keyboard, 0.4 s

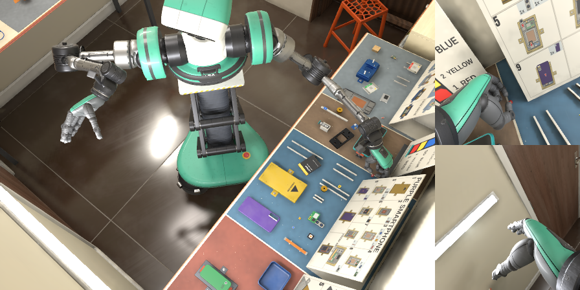R -498 993 581, 3 38 -92, -99 12 2, 96, tips 15 -12 123, 21 106 124, 4 106 125, -13 107 122, -28 104 102. L 506 1448 621, -15 97 -19, -78 0 62, 5, tips 18 -32 106, 18 -61 108, 6 -43 74, -10 -40 66, -21 -39 60. Base. Camera 1461, -7 88 47, 100 8 0

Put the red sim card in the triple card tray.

L> f16 s1 x1
